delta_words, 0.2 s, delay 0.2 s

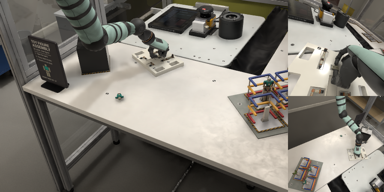R 5 826 1443, -8 98 15, 96 4 27, 7, tips 15 30 108, 22 60 109, 5 45 63, -12 43 55, -28 40 51. Base. Camera 847, -5 59 81, 100 8 0

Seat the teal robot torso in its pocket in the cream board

R up 24 tipaway 0 open 2t500499501i500504501m500498509r500498507l501498507 B500500500
